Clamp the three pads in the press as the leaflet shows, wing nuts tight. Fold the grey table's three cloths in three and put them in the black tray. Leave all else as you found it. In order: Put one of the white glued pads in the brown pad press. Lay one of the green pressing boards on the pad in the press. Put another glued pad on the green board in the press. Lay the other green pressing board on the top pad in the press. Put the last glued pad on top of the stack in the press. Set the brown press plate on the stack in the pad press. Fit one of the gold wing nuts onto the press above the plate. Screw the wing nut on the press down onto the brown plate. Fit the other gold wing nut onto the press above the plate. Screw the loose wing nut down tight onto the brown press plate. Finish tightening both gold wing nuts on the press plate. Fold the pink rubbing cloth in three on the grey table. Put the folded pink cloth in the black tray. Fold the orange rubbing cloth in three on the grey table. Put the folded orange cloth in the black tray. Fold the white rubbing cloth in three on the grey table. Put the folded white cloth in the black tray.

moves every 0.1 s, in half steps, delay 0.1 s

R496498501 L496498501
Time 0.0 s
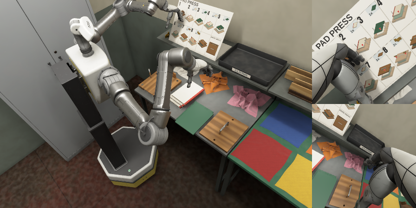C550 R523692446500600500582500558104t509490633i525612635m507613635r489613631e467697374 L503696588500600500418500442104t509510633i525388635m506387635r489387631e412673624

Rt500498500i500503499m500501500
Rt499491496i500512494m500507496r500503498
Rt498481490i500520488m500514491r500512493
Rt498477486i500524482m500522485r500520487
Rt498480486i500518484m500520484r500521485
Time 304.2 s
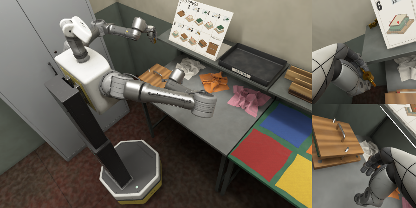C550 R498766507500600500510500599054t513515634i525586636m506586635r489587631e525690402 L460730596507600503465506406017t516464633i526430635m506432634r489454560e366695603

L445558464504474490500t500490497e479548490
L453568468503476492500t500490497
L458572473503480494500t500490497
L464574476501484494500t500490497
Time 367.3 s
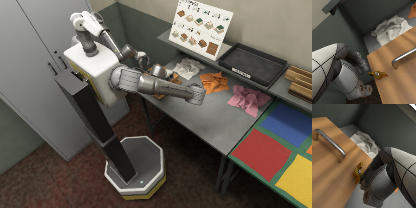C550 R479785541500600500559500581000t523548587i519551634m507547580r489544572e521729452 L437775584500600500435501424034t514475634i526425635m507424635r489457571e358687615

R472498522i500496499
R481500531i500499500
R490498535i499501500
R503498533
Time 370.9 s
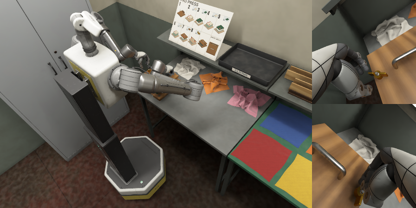C550 R483786552500600500558500581000t523548587i519551634m507547580r489544572e520728459 L437775584500600500435501424034t514475634i526425635m507424635r489457571e358687615

R521498469i499502501
R514500464i499503501
R502500462i499503501
R490500464i499501500
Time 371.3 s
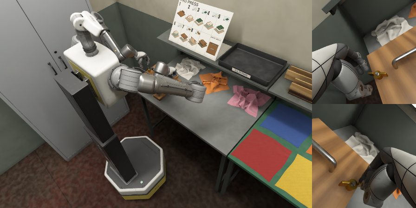C550 R486786546500600500558500581000t523548587i518556636m507547580r489544572e522727452 L437775584500600500435501424034t514475634i526425635m507424635r489457571e358687615

R481500468
R474500475i500497499
R468500484i500495499e494508509
R465498494
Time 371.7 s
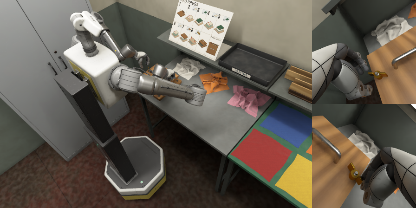C550 R482786541500600500559500581000t523548587i518558636m507547580r489544572e522729450 L437775584500600500435501424034t514475634i526425635m507424635r489457571e358687615

R464498506i501494498
R467498515i501493497
R474498524i501495498
R483498532i500498499
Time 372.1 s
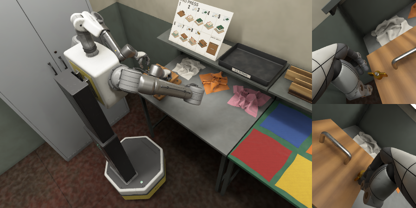C550 R476786543500600500559500581000t522547587i519548633m507547580r489544572e519731455 L437774584500600501435501424034t514475634i526425635m507424635r489457571e358687615

R494498534i499501500
R505498533i499502500
R518500527i499503501e503486519
R525500522i499504501
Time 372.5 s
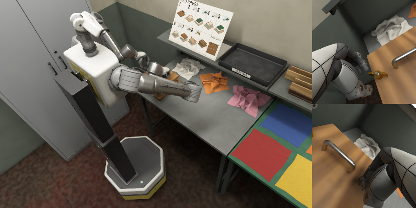C550 R476786550500600500559500581000t522547587i519547633m507547580r489544572e518731460 L437775584500600500435501424034t514475634i526425635m507424635r489457571e358687615

R530498513
R534498504i499505501
R536498492
R534498481i499506502
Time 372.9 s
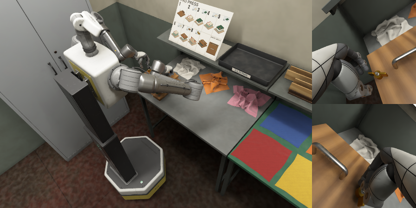C550 R483786552500600500558500581000t522547587i519548633m507547580r489544572e520728459 L437775584500600500435501424034t514475634i526425635m507424635r489457571e358687615

R525500472i499503501
R516500464i499504501
R506500463i499504501e511494471
R496500463e508496477
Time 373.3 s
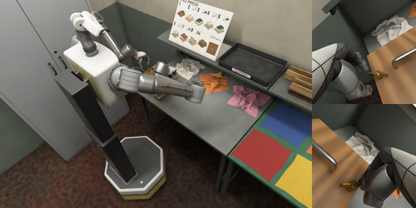C550 R487786547500600500559500581000t522548587i519551634m507547580r489544572e522727452 L437775584500600500435501424034t514475634i526425635m507424635r489457571e358687615

R483500467i499504501e501502484
R474498471
R469498481
R465500490
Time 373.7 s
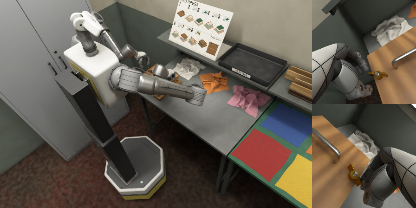C550 R483786541500600500559500581000t523548587i518554635m507547580r489544572e522728450 L437775584500600500435501424034t514475634i526425635m507424635r489457571e358687615

R465500502
R468500509
R478498509i499501500
R489498504
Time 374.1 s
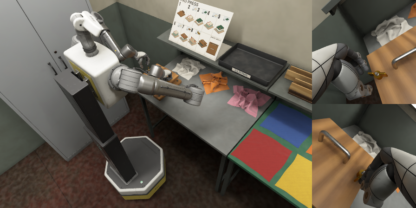C550 R477786542500600500559500581000t523548587i519552634m507547580r489544572e519732453 L437775584500600500435501424034t514475634i526425635m507424635r489457571e358687615

Ri499503501
hold
hold
Ri499503501
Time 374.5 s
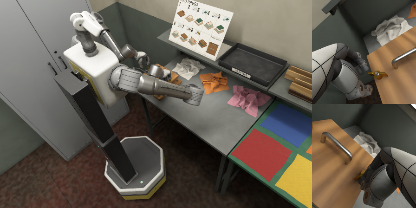C550 R476786542500600500558500581000t523548587i519551634m507547580r489544572e519732453 L437774584500600500435501424034t514475634i526425635m507424635r489457571e358687615

hold
R497500508
R493502515
R492502521
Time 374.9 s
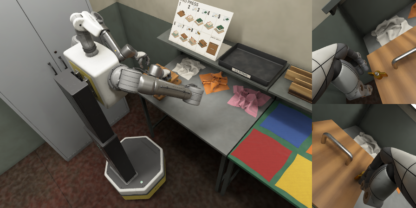C550 R476786544500600500558500581000t523548587i519552634m507547580r489544572e518732455 L437774584500600501435501424034t514475634i526425635m507424635r489457571e358687615

R495500519i499503501e498496524
R497498520
R501498518
hold
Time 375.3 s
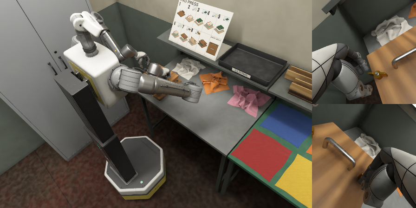C550 R475786548500600500558500581000t523548587i519552634m507547580r489544572e517732459 L437775584500600500435501424034t514475634i526425635m507424635r489457571e358687615

R502500502
hold
hold
R503500507
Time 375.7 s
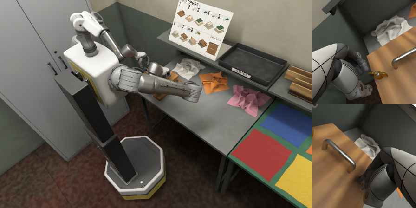C550 R475786549500600500558500581000t523548587i519552635m507547580r489544572e517732459 L437774584500600500435501424034t514475634i526425635m507424635r489457571e358687615

R508500513
R511498516
R514498513
R517498509
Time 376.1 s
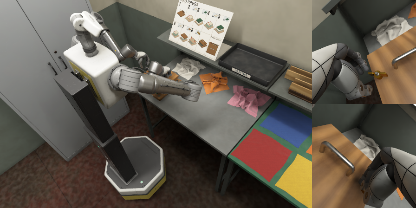C550 R477786552500600500558500581000t523548587i519552634m507547580r489544572e517731461 L437775584500600500435501424034t514475634i526425635m507424635r489457571e358687615

R517498507
R512498504
Ri499504501
hold
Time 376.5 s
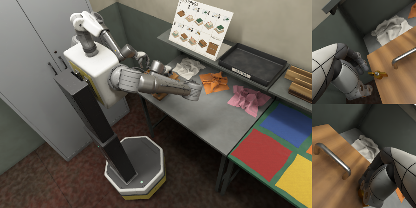C550 R479787553500600500558500581000t523548587i519551634m507547580r489544572e518730461 L437775584500600500435501424034t514475634i526425635m507424635r489457571e358687615

hold
R509496497
R517496497i499505502
R523498496
R524498492
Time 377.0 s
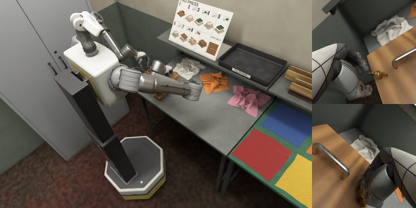C550 R481786553500600500558500581000t523548587i519550634m507547580r489544572e518730460 L437775584500600500435501424034t514475634i526425635m507424635r489457571e358687615

R522498490i499505502e512486490
R520498487i499504501
R516498489i499505502
R512500490i498507502
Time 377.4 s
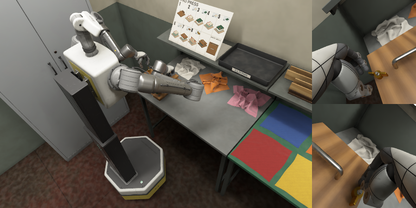C550 R484786552500600500558500581000t523548587i519550634m507547580r489544572e521728458 L437775584500600500435501424034t514475634i526425635m507424635r489457571e358687615

hold
hold
R508500491i498507502
R510500489
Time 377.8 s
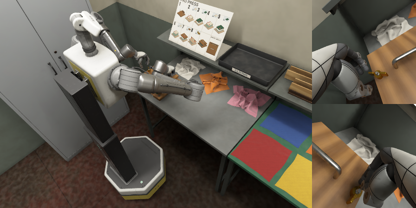C550 R484786552500600500558500581000t523548587i519551634m507547580r489544572e521728457 L437775584500600500435501424034t514475634i526425635m507424635r489457571e358687615

hold
hold
hold
R508500489
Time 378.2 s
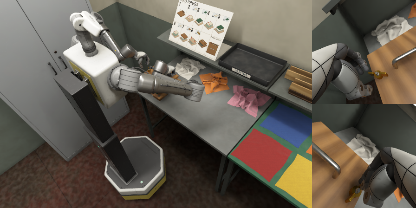C550 R485786552500600500558500581000t523548587i518553635m507547580r489544572e521728457 L437775584500600500435501424034t514475634i526425635m507424635r489457571e358687615

R506500487
R506502487i499504501
R508502487
hold
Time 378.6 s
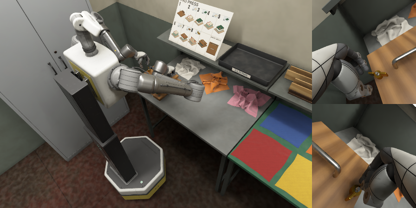C550 R484786551500600501558500581000t523548587i518555635m507547580r489544572e521728456 L437775584500600500435501424034t514475634i526425635m507424635r489457571e358687615

Ri499504501
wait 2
R510502489i499502501
hold
R510502488i499501500
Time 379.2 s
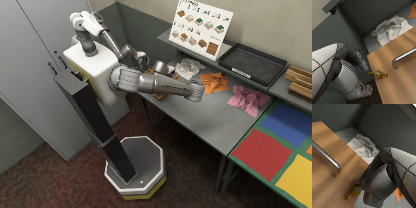C550 R485786551500600501558500581000t523548587i518556636m507547580r489544572e521728456 L437775584500600500435501424034t514475634i526425635m507424635r489457571e358687615

R511502486i499497499
hold
Ri500497499
Ri500496499
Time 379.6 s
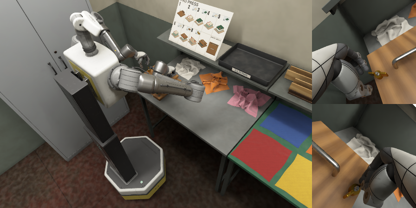C550 R485786551500600501558500581000t523548587i518555635m507547580r489544572e521728455 L437775584500600500435500424034t514475634i526425635m507424635r489457571e358687615

hold
Ri500495498
R508502487
R509502485
Ri500497499
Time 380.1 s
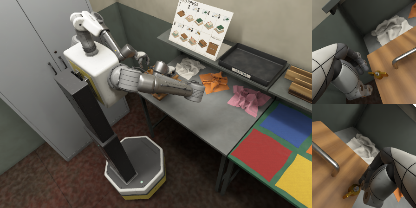C550 R485786551500600501558500581000t523548587i518553635m507547580r489544572e521728455 L437775584500600500435500424034t514475634i526425635m507424635r489457571e358687615

R507500483
Ri500497499
Ri500496498
R507502485i500495498
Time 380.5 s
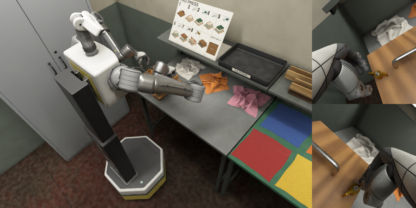C550 R485786550500600501558500581000t523548587i518554635m507547580r489544572e521728455 L437775584500600500435500424034t514475634i526425635m507424635r489457571e358687615

hold
Ri501494498
R509502483i501493498
hold
R507502481
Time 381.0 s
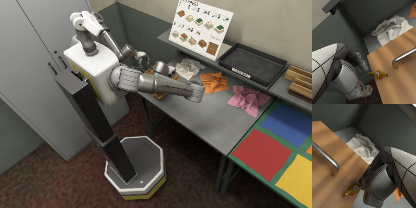C550 R485786550500600501558499581000t523548587i519553635m507547580r489544572e521728455 L437775584500600500435500424034t514475634i526425635m507424635r489457571e358687615

hold
R507502483i501491497
hold
Ri501489496
hold
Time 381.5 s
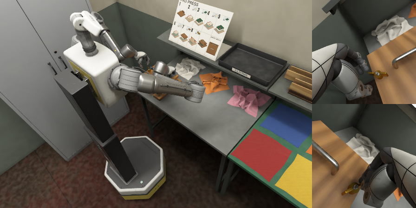C550 R485786550500600501558499581000t523548587i518555636m507547580r489544572e521728454 L437775584500600500435500424034t514475634i526425635m507424635r489457571e358687615

Ri501488496
R508502489
R507502495i502488495
R502500500
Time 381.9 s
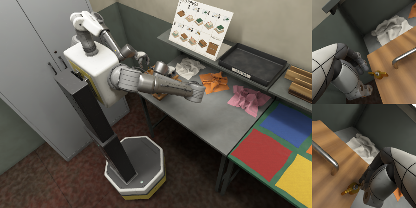C550 R486786550500600501558499581000t523548587i518552635m507547580r489544572e521728455 L437775584500600500435500424034t514475634i526425635m507424635r489457571e358687615

R497498504i501492497
R491494507i502491496
R484486510i501492497
R485470508e502486523
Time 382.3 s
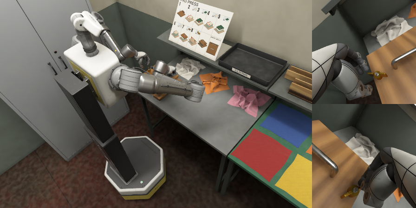C550 R485786552500600500559500581000t522547587i520544632m507547580r489544572e520728458 L437774583500600501435501424034t514475634i526425635m507424635r489457571e358687615

R489456504i500499500e509478520
R496448501i499503501e512474514
R498446500i499506502e512474512
R499464496i499505502
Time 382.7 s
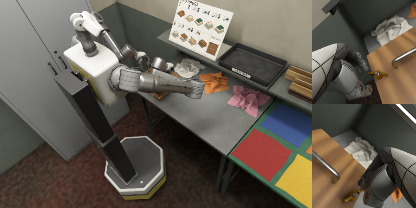C550 R483778553500600500559500581000t522547587i519547633m507547580r489544572e522725460 L437775584500600500435501424034t514475634i526425635m507424635r489457571e358687615

R498484498i499505502
R500496498i500502501
Ri500501500
Lt500499500i500499500
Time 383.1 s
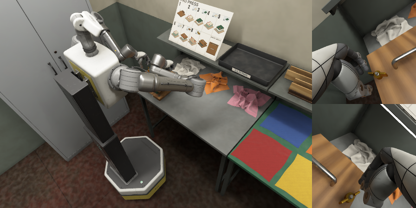C550 R483774553500600500558500581000t523548587i519551634m507547580r489544572e523722461 L437775584500600500435501424034t514475634i526425635m507424635r489457571e358687615

Lt501492500i501488501m500495502r500500502
Lt505469497i502464497m500475504r500501517
Ri500502501 Lt510444485i503439483m499439495r497473551
Lt514432468i501441475m498424478r493418551
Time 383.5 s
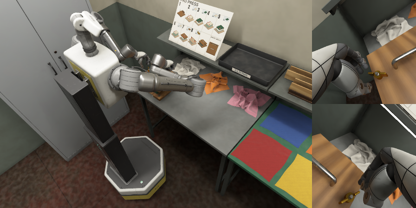C550 R483774553500600500558500581000t522547587i519549634m507547580r489544572e523722461 L437775584500600500435501424037t517456634i528400635m507408639r489459582e358687615

Lt511450470i501459475m497446477r493394519
Ri499501500 Li500483486r495414481
Lt501495496i500496496m499491491r499471485
Lt499506504i496512511m500503502r500495495
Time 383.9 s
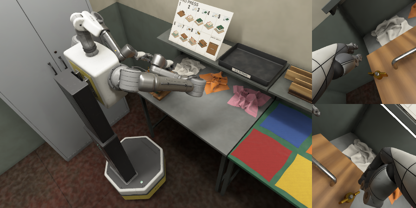C550 R483774553500600500558500581000t523548587i519550634m507547580r489544572e523722461 L437775584500600500435501424036t530397603i529348609m505341617r481350612e358687615

Lt497514503i490542527m499540519r501522513
Lt496529493i491576528m500594507r504574512
Ri500502501 Lt495541482i494583514m502600467r507601476
Lt495543478i499562502m503567449r507578450
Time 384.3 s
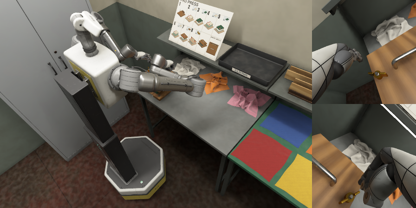C550 R483774553500600500558500581000t522548587i519549634m507547580r489544572e523722461 L437775584500600500435501424000t527412612i517393636m504411632r484402629e358687615

Lt496538474i503544497m502522463r504531450
Lt497534471i505535496
Lt497533470i505535496r500500492
Lt497533470i505534496m500501497r500500497
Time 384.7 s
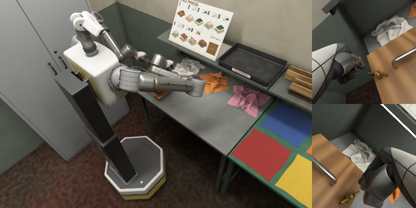C550 R483774553500600500558500581000t523548587i519551634m507547580r489544572e523722461 L437775584500600500435501424000t524422620i513411638m506453585r489457574e358687615

L500504500t499528463i503522495
L500510502t501509472m500500497
L500512502t500505496i500502498
L500508502t500502498
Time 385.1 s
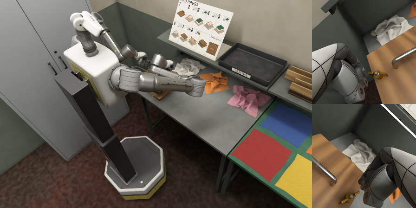C550 R483774553500600500558500581000t523548587i519551634m507547580r489544572e523722461 L437776584500600500435501424000t522453590i518442634m506453582r489457572e358688615

L500504500t500501497m500500499
hold
hold
Lt500499499
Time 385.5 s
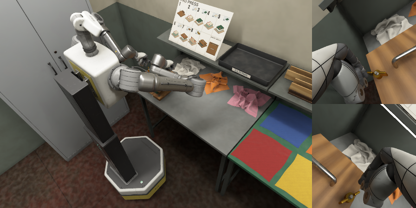C550 R483774553500600500558500581000t523548587i519551634m507547580r489544572e523722461 L437777585500600500435501424000t522454587i518444633m506453581r489457572e358689615

L498500498
L500516500
L502532502e511516498
L504536503
L501532504
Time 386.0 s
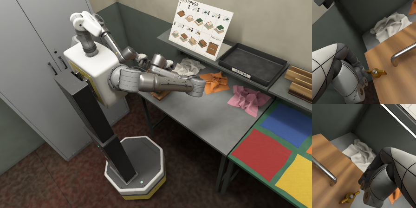C550 R483774553500600500558500581000t523548587i519551634m507547580r489544572e523722461 L438783585500600500435500424000t522453587i518444633m506453581r489457572e359692615

L503522507t500499500
L505512509
L508504512500500500500
L510502512i499499500
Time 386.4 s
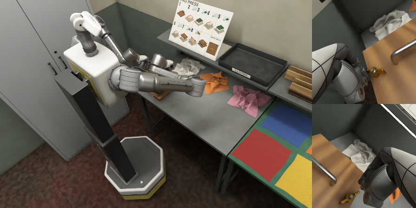C550 R483774553500600500558500581000t523548587i519551634m507547580r489544572e523722461 L439786587500600500435500424000t522452587i519448631m506453581r489457572e359694614

L514500513i499497501
L518500513
L519500509i498492503
L517500505i498489504
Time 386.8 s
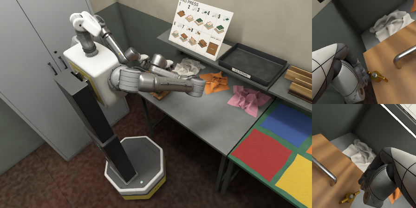C550 R483774553500600500558500581000t523548587i519551634m507547580r489544572e523722461 L441786589500600500435500424000t522452587i520453629m506453581r489457572e361693615

Li498491504
Li498493503
Li500500501
Li500503500
Li500504499
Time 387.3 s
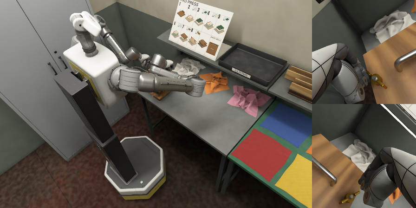C550 R483774553500600500558500581000t523548587i519551634m507547580r489544572e523722461 L442786590500600500435500424000t522452587i520452630m506453581r489457572e361693615

L507498495i500504498
L507498493i501505498
L508498491i500501501
L508498489i501504499
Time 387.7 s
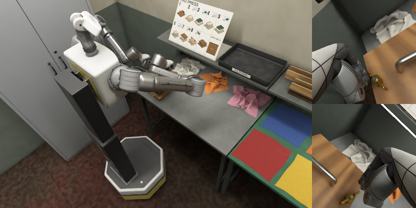C550 R483774553500600500558500581000t523548587i519551634m507547580r489544572e523722461 L443786591500600500435500424000t522452587i520456629m506453581r489457572e362693615

Li500502500
L506498491i500504499
Li500503499
Li501505498
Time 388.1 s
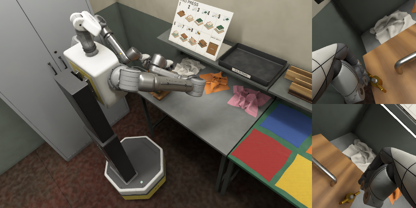C550 R483774553500600500558500581000t523548587i519551634m507547580r489544572e523722461 L444786590500600500435500424000t522452587i520457630m506453581r489457572e362694614

hold
L503498492
L505498493
L508498491e514496500
L508498491i500502499
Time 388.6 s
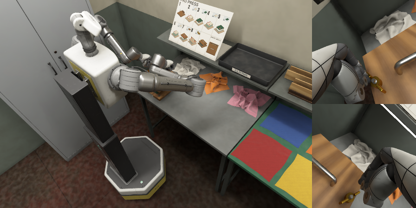C550 R483774553500600500558500581000t523548587i519551634m507547580r489544572e523722461 L444786590500600500435500424000t522452587i521460629m506453581r489457572e362694614

Li500501500
hold
hold
L501498494500494500500i500502499
